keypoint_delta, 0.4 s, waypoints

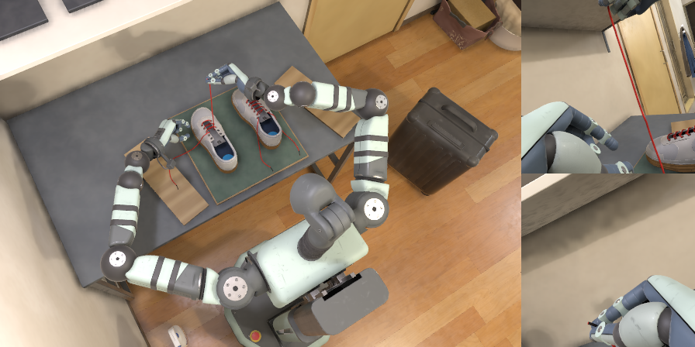R -76 1090 680, -96 26 -14, -15 0 99, 0, tips 11 36 105, 15 42 105, 5 37 55, -8 36 48. L -152 1276 608, 64 70 32, -4 45 -89, 8, tips 13 -25 104, 13 -54 105, 5 -36 63, -8 -34 56. Base. Camera 2260, 6 94 35, 100 -6 0

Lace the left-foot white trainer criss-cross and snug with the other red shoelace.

R500498502501502497500502496t502510497i500492496m500500501r500500500 L490497479526454537514458527t500500500i501500500m500500500r500500500 B500499500
